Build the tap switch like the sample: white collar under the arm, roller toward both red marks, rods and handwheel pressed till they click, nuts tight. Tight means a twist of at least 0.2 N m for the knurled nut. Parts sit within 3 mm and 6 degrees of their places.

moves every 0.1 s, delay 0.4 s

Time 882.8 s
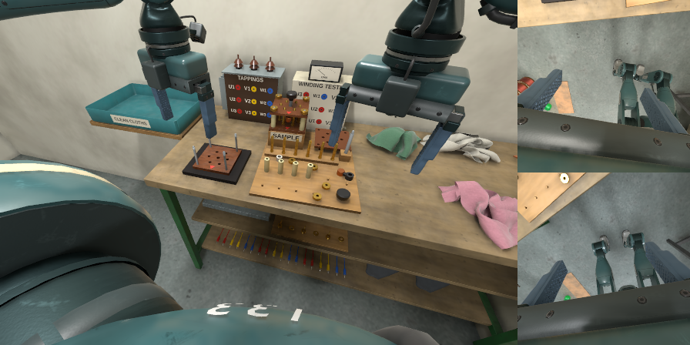C543 R543552316499600500584500446110e592509261 L465554343500600501584500445110e399506307 E534543

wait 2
R499500500500501501500
R496500500500502503500
R494501500500503505500e502499498
R491501499500505507500e503497496
R489500499500507509500e505498495
R487499499499508512500e506499495
R485498499499510514500e507499494
R482496499498512515500e507499493
R480494499498514517500e508499493
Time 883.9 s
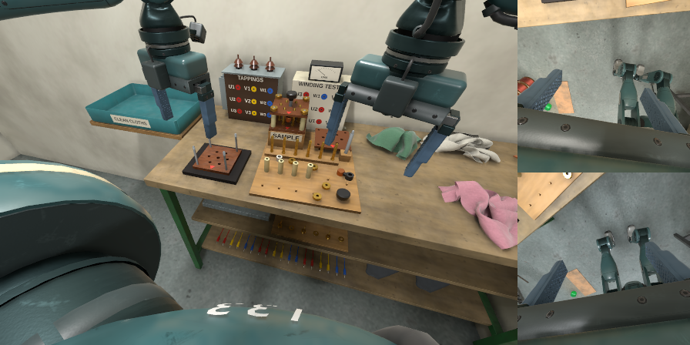C543 R540552316493600500581506442110e593508260 L465554343500600501584500445110e399506307 E534543

R479491500497516519500e509498492
R479488502495518522500e510498490
R478484504494520524500e510499490
R480479506492523525500e511499488
R482475509490525527500e511499488
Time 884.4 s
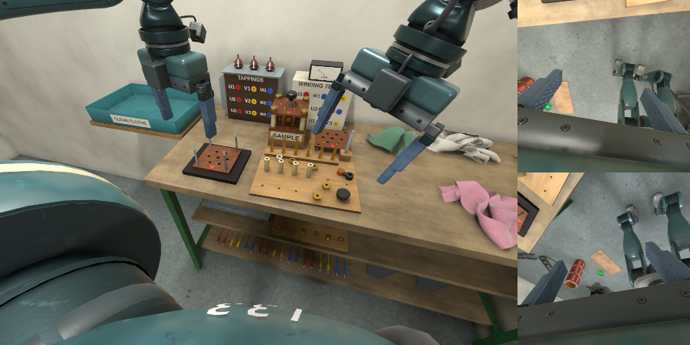C543 R532551315468595501564522427110e597508257 L465554343500600501584500445110e399506307 E534543

R486471512488527529500e512499487
R491467516487529531500e512499486
R498464521484531532500e512499484
R507463526482533534500e512500484
R518463529480534536500e513500483
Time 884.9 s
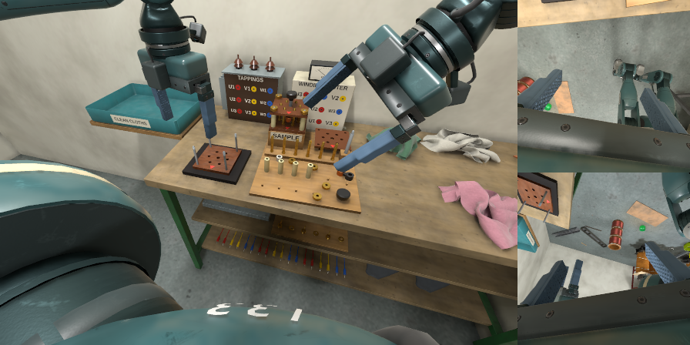C543 R521541318433574510519529406110e602507252 L465554343500600501584500445110e399506307 E534543

R529465532478535538500e513500482
R540469533477536539500e513500481
R551474534476537541500e512501481
R559481531476538542500e511500480
R565489526476537542500
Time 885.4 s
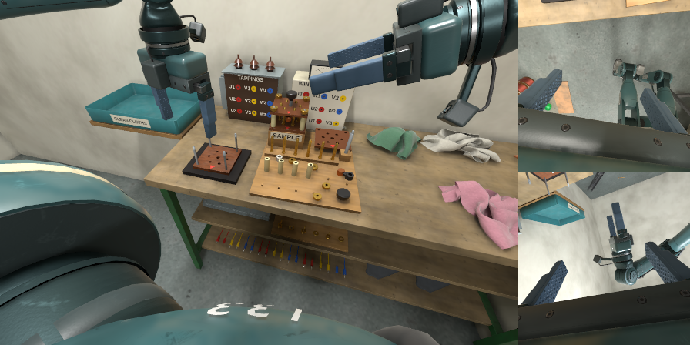C543 R522523330414534539455490411110e608506243 L465554343500600501584500445110e399506307 E534543

R567495518478537541500
R565500510479536540500
R559505501480534538500e506499483
R549506491482532534500e505499485
R537508482483530530500e503497487
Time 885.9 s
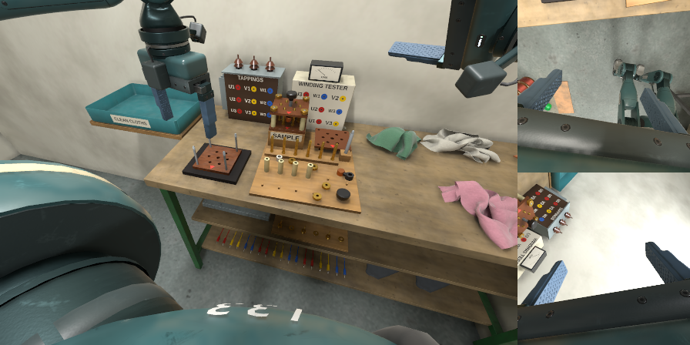C543 R549511346443506582447421470110e614506233 L465554343500600501584500445110e399506307 E534543

R526507475484527526500e501494488
R515507468484524522500e500493489
R506506461484522518500e499492490
R500506455483521515500e498491491
R497507450482519512500e497491491
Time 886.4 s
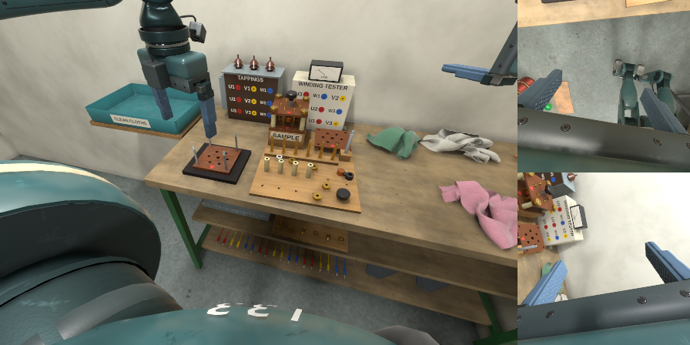C543 R577514345494519598506402519110e617505225 L465554343500600501584500445110e399506307 E534543

R496509446482518509500e497492491
R497509442481517506500e497493491
R502509439481518504500e498494490
R510509437480520504500e499495489
R525508437479525507500e502499486
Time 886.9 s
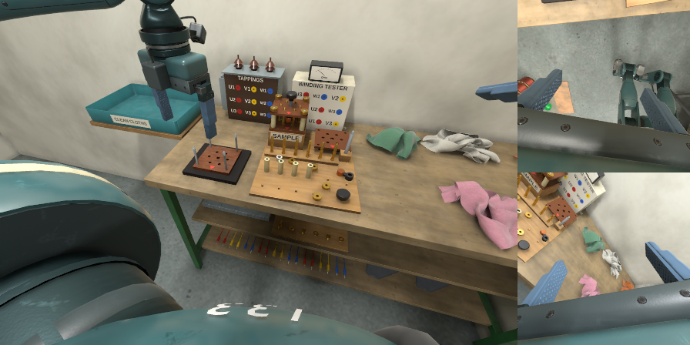C543 R581518323521549585547419535110e617501219 L465554343500600501584500445110e399506307 E534543

R546510445478532514500e506505482
R562513463483535521500e509511480
R568517483490533522500e510515482
R568520492495530520500e508514485
R566523493497528517500e507514486
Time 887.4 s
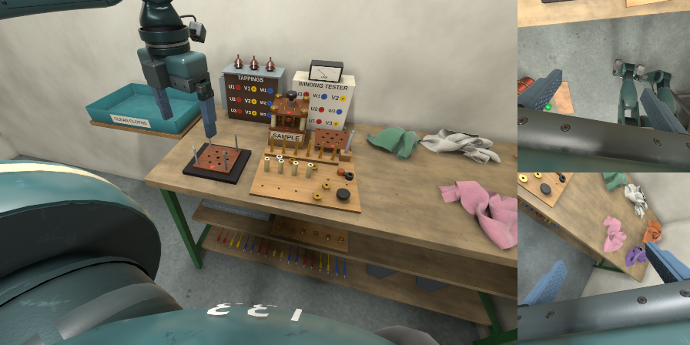C543 R586522291539576551569439539110e617499213 L465554343500600501584500445110e399506307 E534543

R565525489499527515500e507514487
R563527485500525513500e506514487
R560528481500524511500e505513487
R554528478499523509500e504512489
R550528475499522507500e504511489
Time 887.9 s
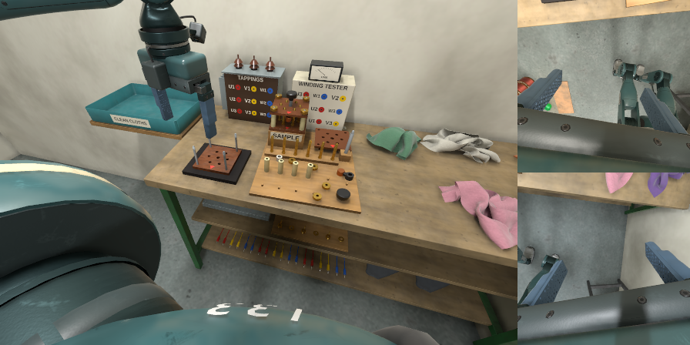C543 R618531280525596515597475499110e621506203 L465554343500600501584500445110e399506307 E534543

R545527473499520506500e504510491
R540525472499518505500e503509490
R535523473498516504500e502509492
R529520474498514503500e501508492
R524518476499512503500e501507493
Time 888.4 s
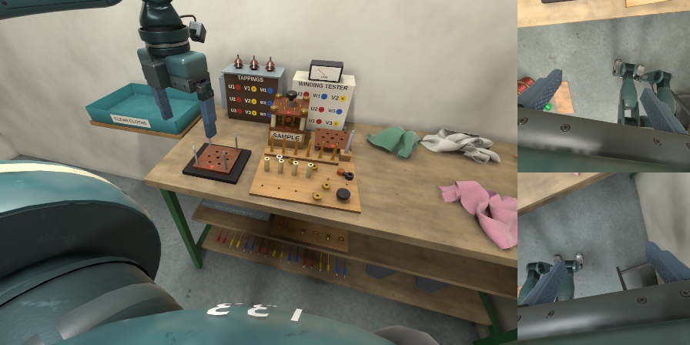C543 R648545270509599506591494458110e624512197 L465554343500600501584500445110e399506307 E534543

R520515479499511503500e500504494
R516512482499509502500
R512509486499506501500
R508506490499504500500
R504503495
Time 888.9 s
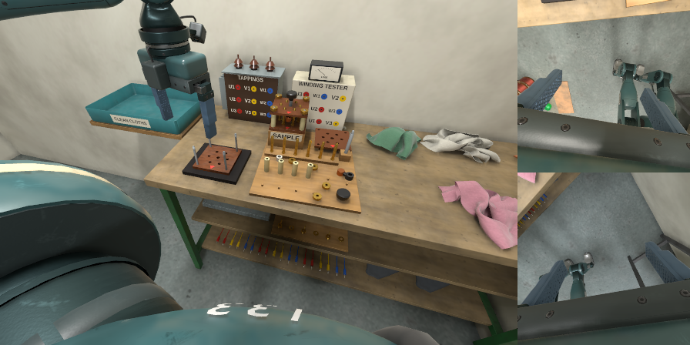C543 R665557256502600502576499434110e625517193 L465554343500600501584500445110e399506307 E534543

R501501498500501500500
hold
hold
hold
B501501502
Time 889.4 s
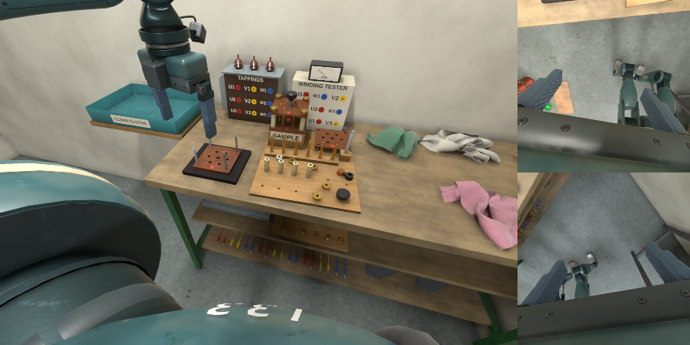C543 R671561250500600500568500427110e625519191 L465554343500600501584500445110e399506307 E534543

B503505506
R500500501 B505510513
B508515520
B511519526
B514523532
B515527537
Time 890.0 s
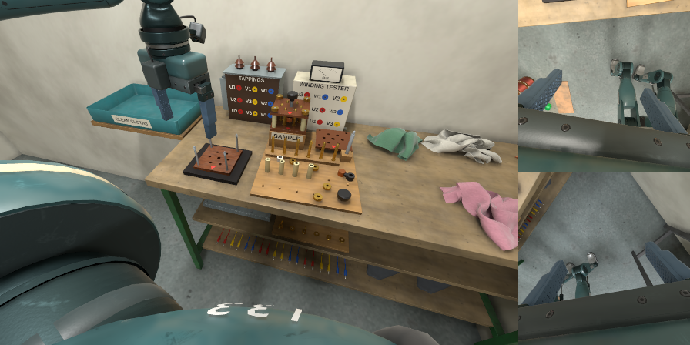C543 R671562250500600500568500426110e625519192 L465554343500600501584500445110e399506307 E534543

B517531542
B518534545
B520537549
B520538551
B521539552
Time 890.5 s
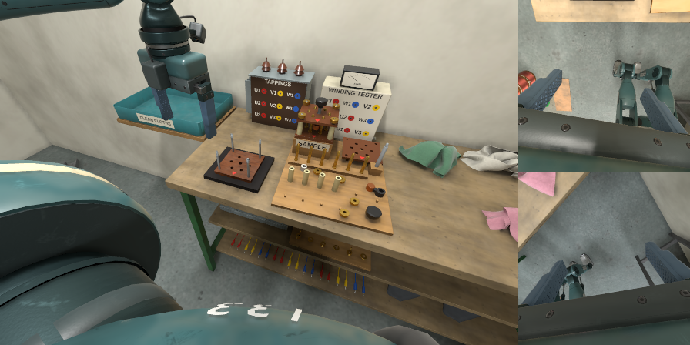C543 R671562250500600500568500427110e625519191 L465554343500600501584500445110e399506307 E534543

B521540553
B521540553
B521539552
B520537550
B519535547
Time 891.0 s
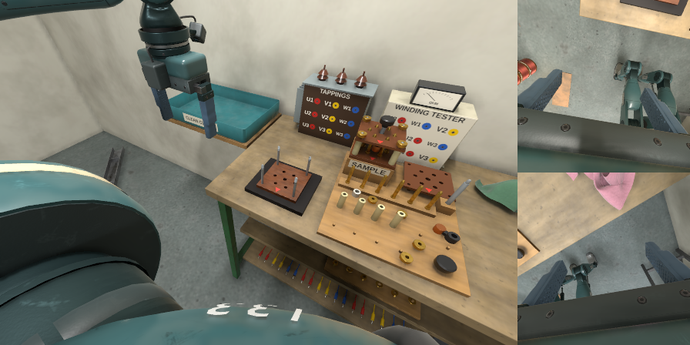C543 R671562250500600500568500427110e625519191 L465554343500600501584500445110e399506307 E534543

B517533544
B516529539
B514525534
B512521528
B510517523
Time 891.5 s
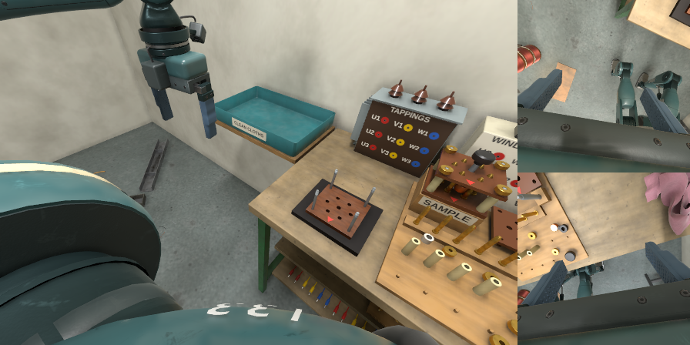C543 R671562250500600500568500427110e625519191 L465554343501600501584500445110e399506307 E534543

B507512517
B504507510
hold
hold
hold
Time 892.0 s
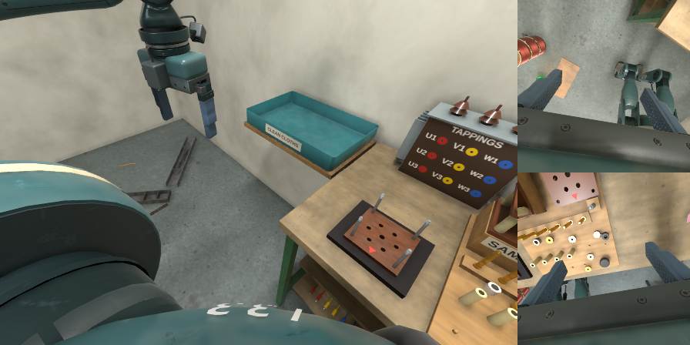C543 R671561250500600500568500427110e625519191 L465554343501600501584500445110e399506307 E534543

hold
hold
E496500
E480502
E451504
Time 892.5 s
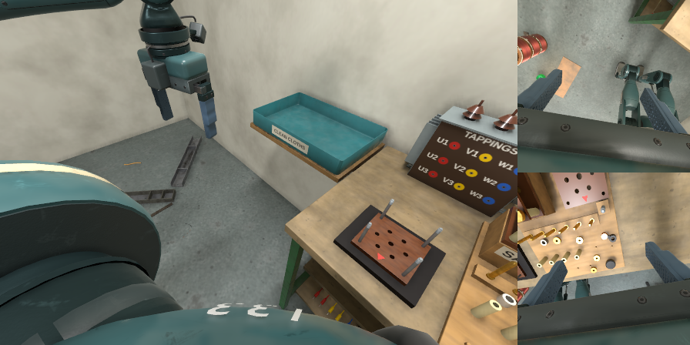C543 R671562250500600500568500426110e625519191 L465554343500600501584500445110e399506307 E534543

E416507
E385509
E363511
E353511
E356511
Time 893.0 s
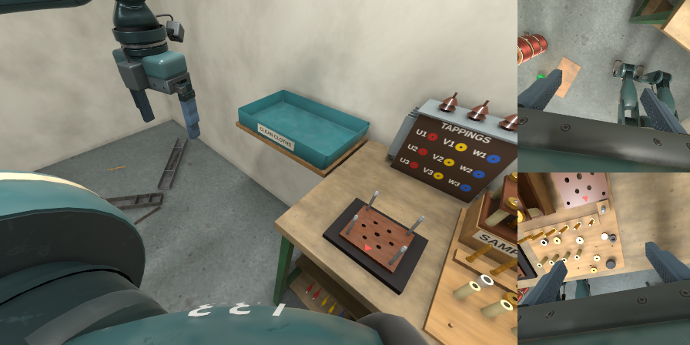C543 R668561268500600500575500434110e629519205 L453554338500600501589500455110e391506295 E527543

E373510
E401508
E437505
hold
hold
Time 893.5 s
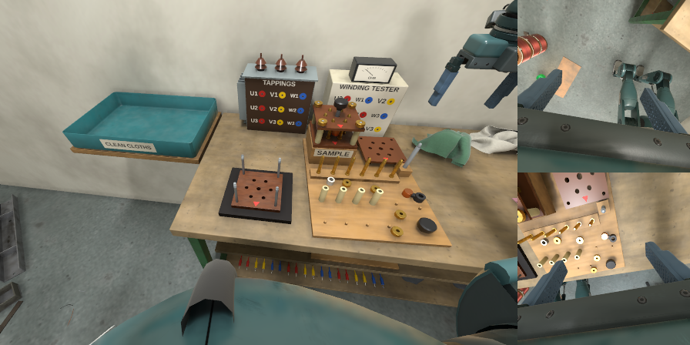C547 R602560369500600500600500500110e613518295 L394553282500600501597500524110e375505209 E486546

hold
hold
hold
hold
R500507504500500500460
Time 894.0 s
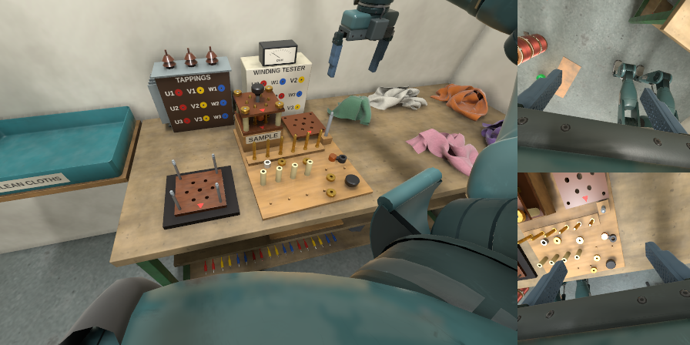C548 R559560392500600500596500528110e591517325 L383552250500600501587500550110e386504175 E470548

R500515509500500500460
R500527516500500500460
R500537522500500500460
R501545521500500500460
R500545516500500500460
R501536509501500500460
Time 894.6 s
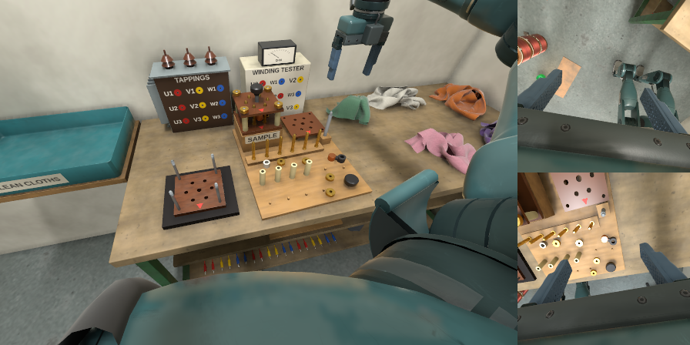C548 R558563394500600500596500528096e590518326 L383552250499600501586500550110e386504174 E470548

R500523504501500500466e497505503
R500511501
hold
R500500500
R501500500
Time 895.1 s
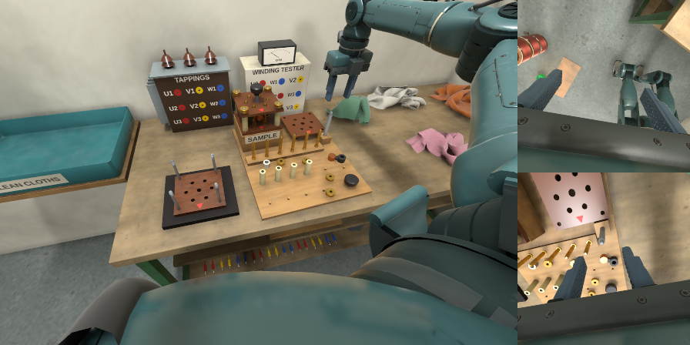C548 R558585402500600500596500528046e583525331 L383552250499600501586500550110e386504174 E470548

hold
hold
R499507501
R499516501499500500500
R498529502
R498536502499500500500
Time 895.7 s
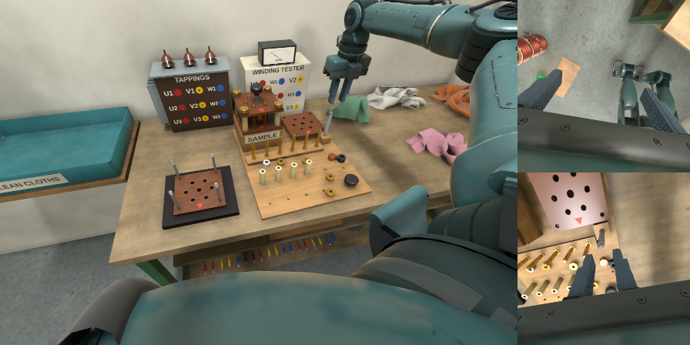C548 R558586402500600500596500528026e583525331 L383552250500600501586500550110e386504174 E470548

R499533501
R500522501
R500512500
R500506500
hold
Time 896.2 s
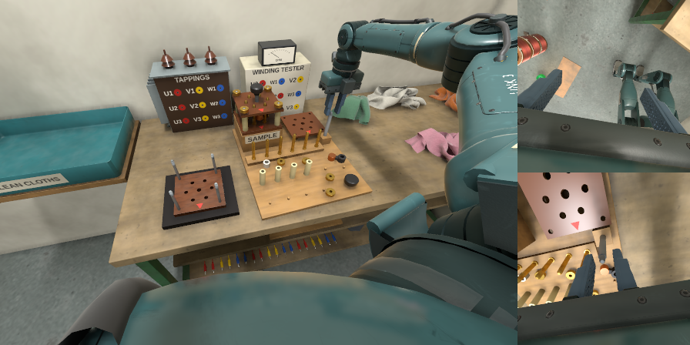C548 R558597403500600499596500528026e581529333 L383552250499600501586500550110e386504174 E470548

hold
R500500500500500500474
hold
hold
hold
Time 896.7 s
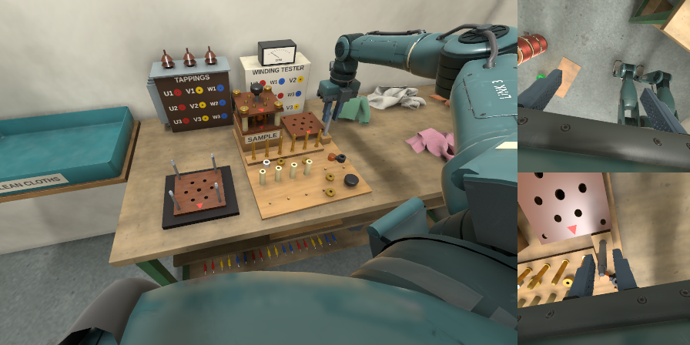C548 R558604403500600499596501528026e580532334 L383552250499600501586500550110e386504174 E470548

hold
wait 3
R501500500
R502500500
hold
hold
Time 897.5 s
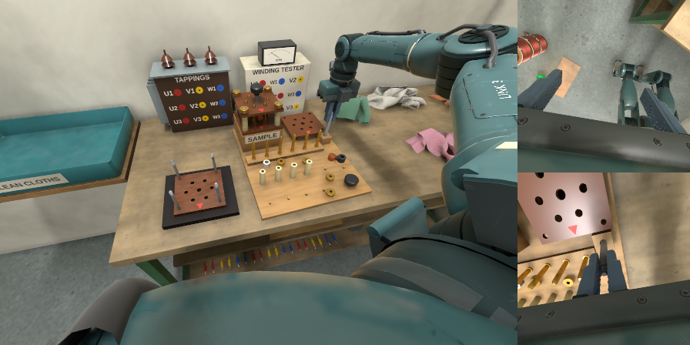C548 R558604403499600499596501528011e580532334 L383552250500600501586500550110e386504174 E470548

R501492500
R501481500e500490500
R498465498e502483498
R493454496e503480496
R482453490
R470459483
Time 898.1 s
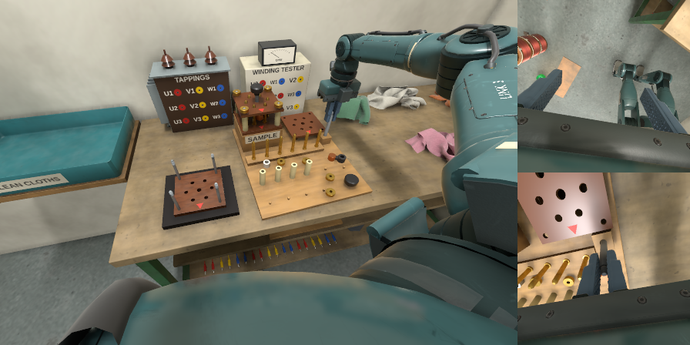C548 R558603403499600498596502528011e580532334 L383552250500600501586500550110e386504174 E470548

R460473477
R454484474
R452493473e494490501
R451496472499501501500e491489502
R451498472e488490503
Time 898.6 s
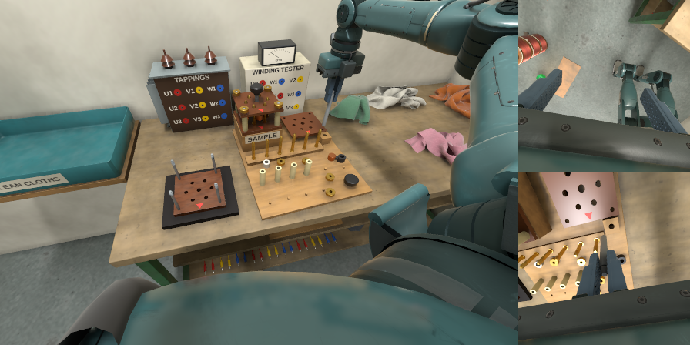C548 R551582399500600499596500528011e582523331 L383552250500600501586500550110e386504174 E470548

R451500472
R451502472500501500500
R451504472
R452505472e475493507
R452507472e472493507
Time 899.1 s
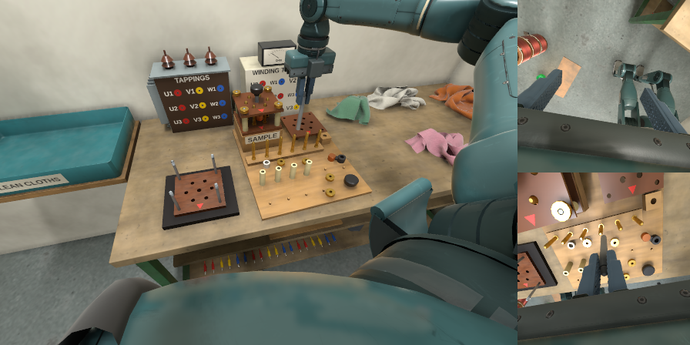C548 R527578385500600499596501527011e579518332 L383552250499600501586500550110e386504174 E470548

R452509472500501501500e469495507
R453511473e467498507
R453512473500501500500e464499506
R453514473e462501505
R453515473e460502503
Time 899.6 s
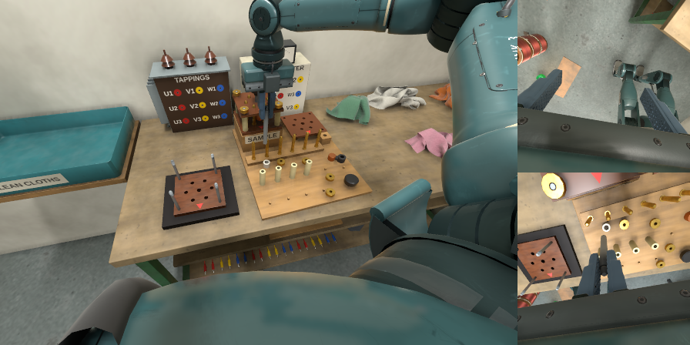C548 R501580370500600499597500526011e567515335 L383552250499600501586500550110e386504174 E470548

R454515473499501501500e459505502
R454514474e459504499
R457514476
R467511481
R478507487
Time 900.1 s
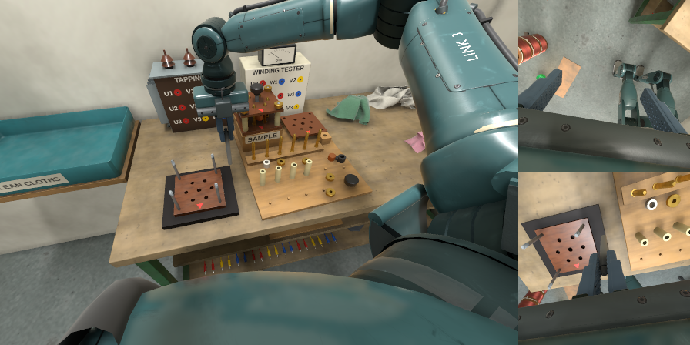C548 R477587355501600499597500524011e548514338 L383552250499600501586500550110e386504174 E470548

R490503494
R497501498
hold
hold
R501506500500500499500
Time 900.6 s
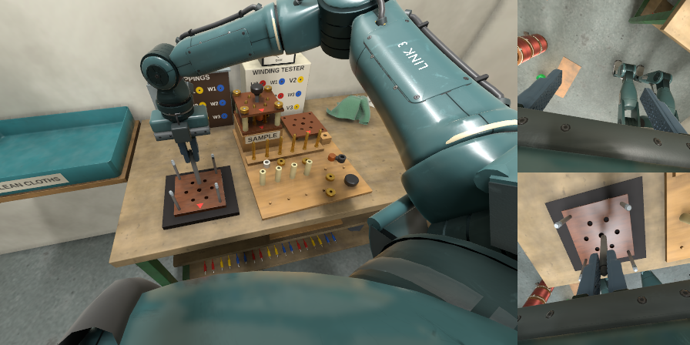C548 R458594344500600498597500524011e530517337 L383552250499600501586500550110e386504174 E470548

R501513500
R500516500501500499500
R500514500501500499500
R500514500
R500515500
R501515500e496504500
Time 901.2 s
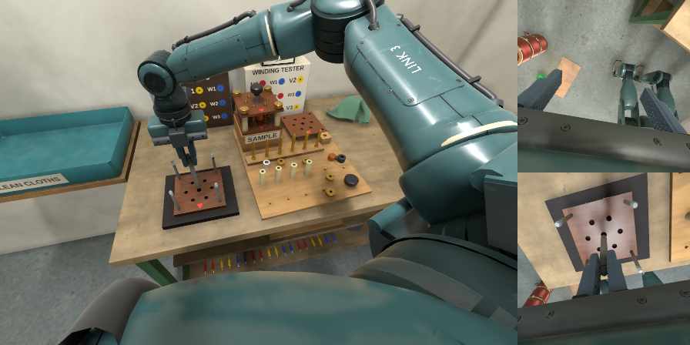C548 R457597343500600498597500524011e528519337 L383552250500600501586500550110e386504174 E470548

R501511500
R501506500
R501503500500500499500
hold
hold
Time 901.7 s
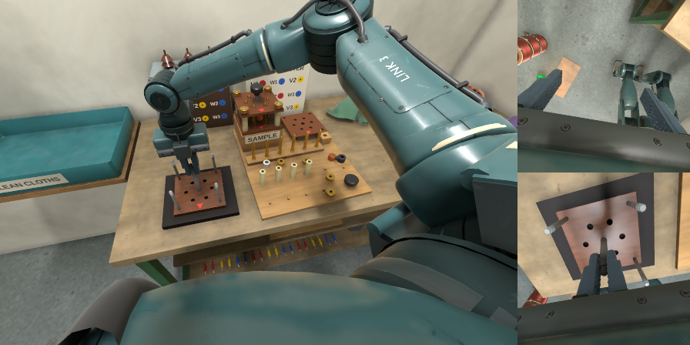C548 R457604343501600499597499524011e527522337 L383552250500600501586500550110e386504174 E470548

R501501500500500499511
hold
hold
hold
R499495500
R499487500
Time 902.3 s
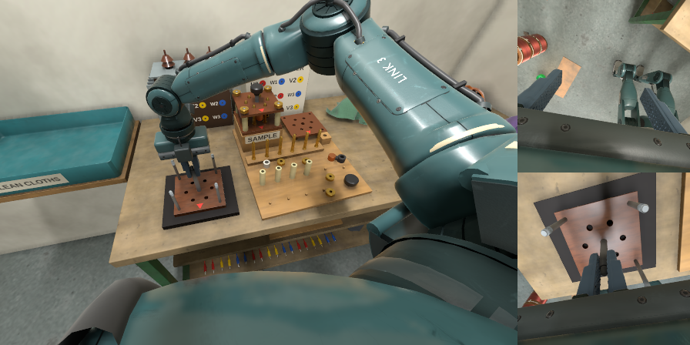C548 R457606343501600499597499524012e526523337 L383552250500600501586500550110e386504174 E470548

R504476502500500500514
R512467506
R520469511
R526480515500499501500
R533494518e531495503
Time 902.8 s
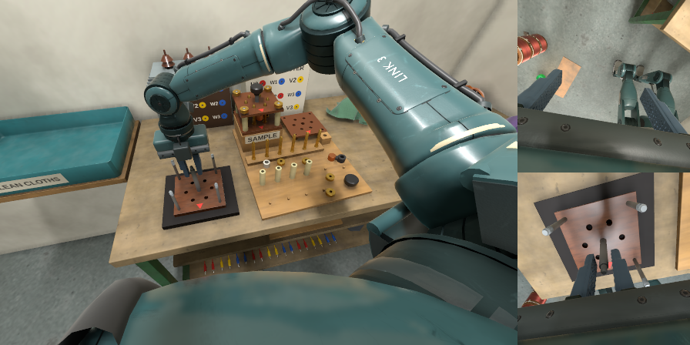C548 R457604343502600499597498524022e526522337 L383552250500600501586500550110e386504174 E470548

R540506522500499500500e534500503
R543516524500499500500e536506503
R543525525500498500500e534512503
R542530524
R541532523500499500500
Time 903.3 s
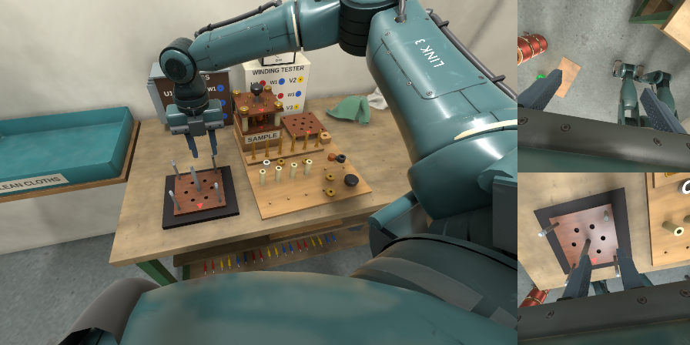C548 R468592349501600499597499525036e539516338 L383552250500600501586500550110e386504174 E470548

R541532523500499500500
R541531523500499501500
R535526520e524521498
R525519514500499500500
R514511508
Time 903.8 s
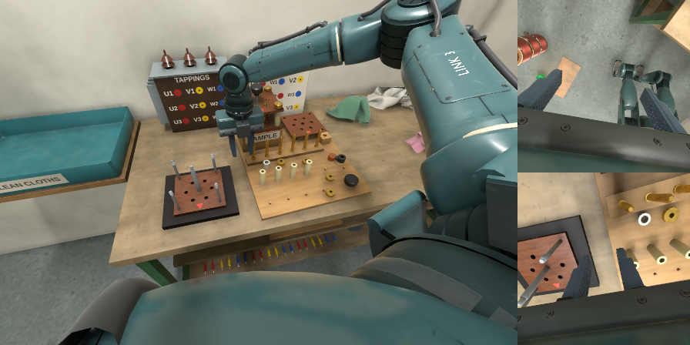C548 R490605362500600499596500527036e556523339 L383552250500600501586500550110e386504174 E470548

R505504503
hold
hold
hold
hold
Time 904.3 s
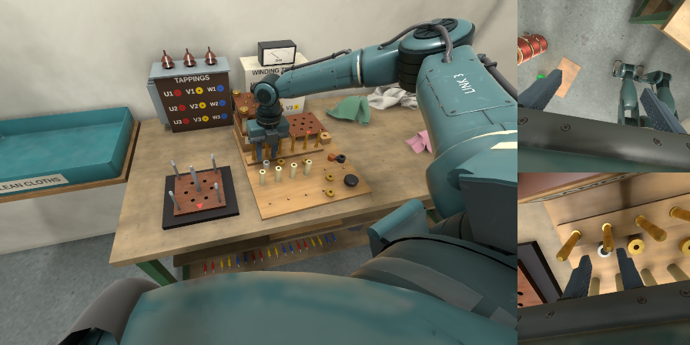C548 R506617371500600498596501529036e566531339 L383552250499600501586500550110e386504174 E470548

hold
R499499500
hold
R499500500
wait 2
R500505500
R500510500
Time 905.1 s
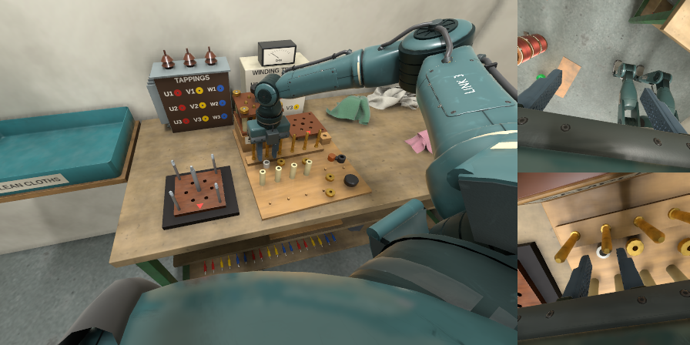C548 R506617371500600498596501529036e566531339 L383552250500600501586500550110e386504174 E470548

R500512500501500499500
R500511500
R500508500
R500506500
hold
hold
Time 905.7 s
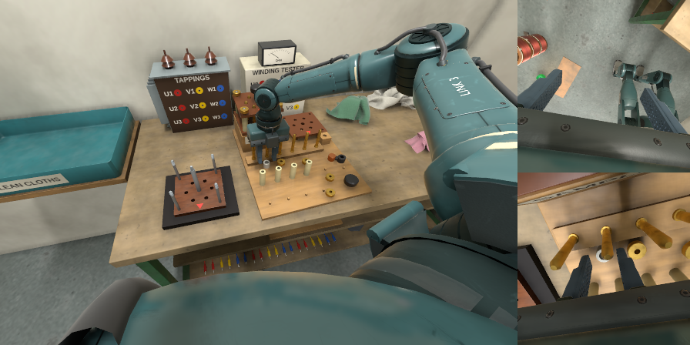C548 R506620371500600499596500528036e565533339 L383552250499600501586500550110e386504174 E470548

R500499500500500500464
hold
R500500500
hold
hold
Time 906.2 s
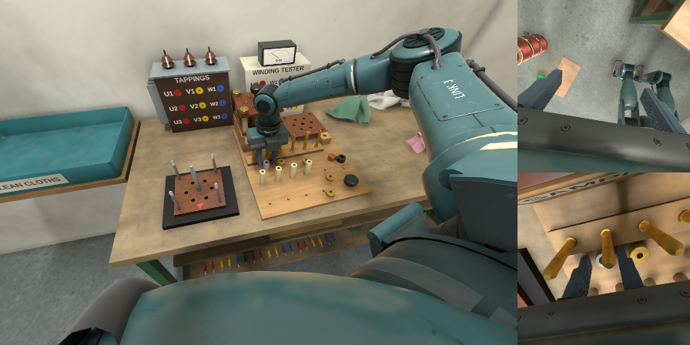C548 R506623371501600499596500528036e565534339 L383552250499600501586500550110e386504174 E470548

hold
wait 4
R500492500
R498481499
R489467494
R479460488e494479499
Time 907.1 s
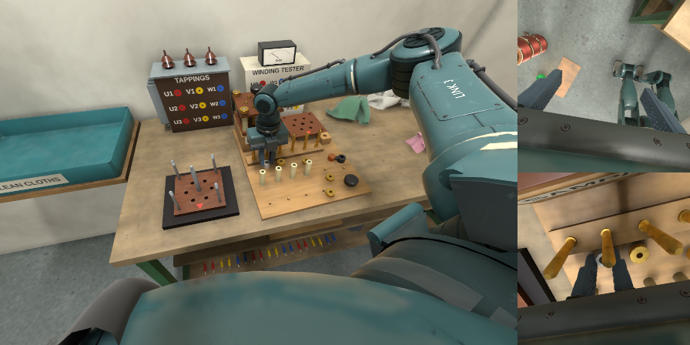C548 R506623371501600499596499528020e565534339 L383552250500600501586500550110e386504174 E470548

R467464481500501500500e484480501
R458473476e473484503
R454480474499501500500e468488503
R451481473499502500500e464490502
R452482473500502500500e462490500
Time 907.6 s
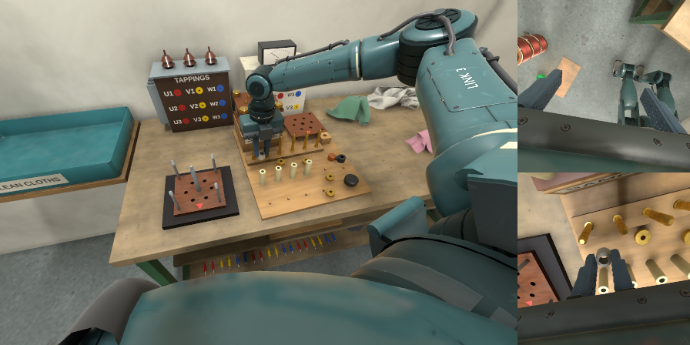C548 R499608368500600500596500528020e564528339 L383552250499600501586500550110e386504174 E470548

R452482473500502500500e461490498
R453482473e460491496
R456483475500501500500e462492494
R465487481
R476491487
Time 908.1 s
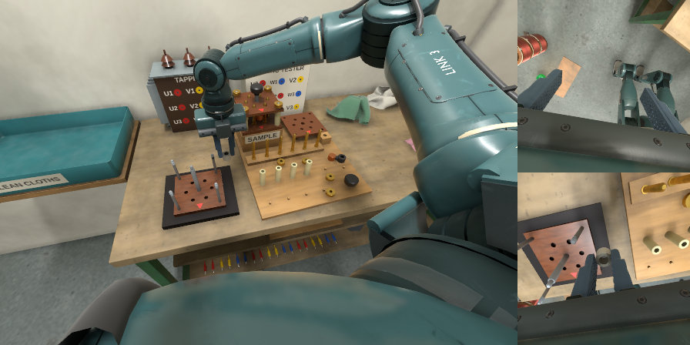C548 R475597354501600499597499526020e548521340 L383552250499600501586500550110e386504174 E470548

R489496493
hold
hold
hold
R500505500
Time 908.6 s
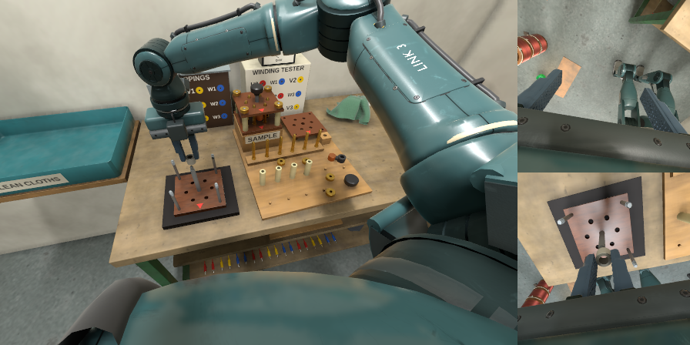C548 R457591343501600499597499524020e530518337 L383552250499600501586500550110e386504174 E470548

R500511500500501501500
R500516500
R501517501
R500519501
R500523500
R500531500e494513501
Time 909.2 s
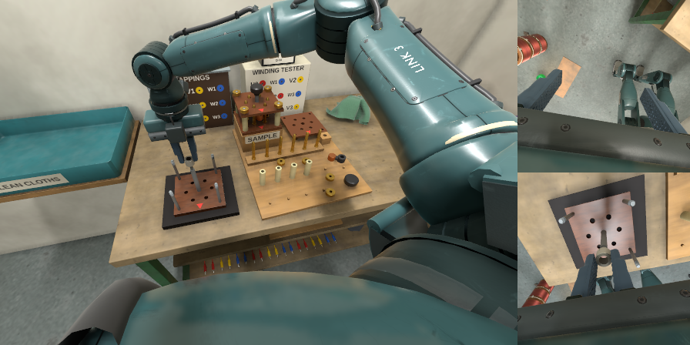C548 R457593343501600499597500524020e530519337 L383552250500600501586500550110e386504174 E470548

R500537500e493516501
R500535500e492518501
R500529500e496517501
R500521500e496511500
R500513500
